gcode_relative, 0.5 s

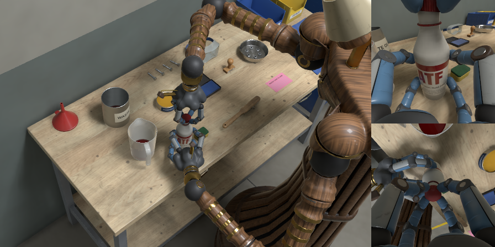R 542 -71 212, 1 0 -100, -55 -84 -1, 30, tips 0 -24 177, 24 2 177, 0 25 178, -25 0 178. L 542 -61 86, 19 -97 -15, -71 -24 66, 83, tips 0 53 178, 50 -10 177, 5 -50 178, -52 6 178. Camera 582 1082 1624, -2 -62 -78, -100 -6 7

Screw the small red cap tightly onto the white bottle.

T1 G91 G1 X1.4 Y0.5 Z2.4 A0.0 B0.0 C0.0 S15.0
T2 G91 G1 X0.0 Y0.0 Z0.0 A0.0 B0.0 C0.0 S68.1
